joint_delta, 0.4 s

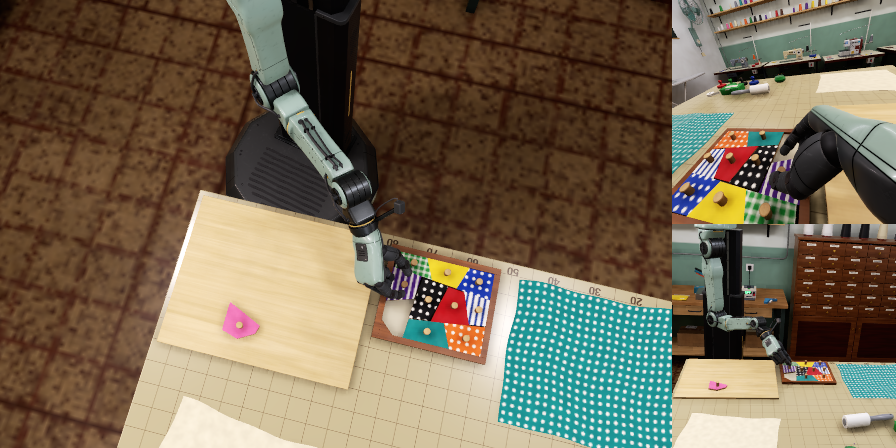R joints -58 -1 108 -9 -53 69, 373 499 60, -8 69 -72, 99 12 0, 18, tips 20 30 149, 20 81 150, 8 52 87, -13 48 78. Torso joints 721. Camera 655 457 1411, -24 -11 -96, -45 90 1

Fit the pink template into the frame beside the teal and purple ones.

R606489543627474352499t499501500i500501500m500500503r500500500
